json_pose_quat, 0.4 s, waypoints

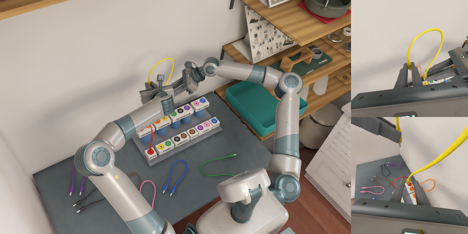R 720 -114 392, 34 68 -65, 86 -50 -7, 33. L 716 -25 508, 85 -22 -48, -26 -97 0, 13. Base. Camera -180 450 1559, 51 -36 -78, -53 -84 3
{"right": {"position": [0.720, -0.114, 0.392], "rotation": [0.236, -0.794, -0.441, -0.345], "gripper": 0.033}, "left": {"position": [0.716, -0.025, 0.508], "rotation": [0.065, 0.853, -0.113, 0.506], "gripper": 0.013}, "base": [0.000, 0.000, 0.000]}

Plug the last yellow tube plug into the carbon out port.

{"right": {"position": [0.725, -0.102, 0.385], "rotation": [0.234, -0.796, -0.440, -0.346]}, "left": {"position": [0.715, -0.025, 0.508], "gripper": 0.000}}
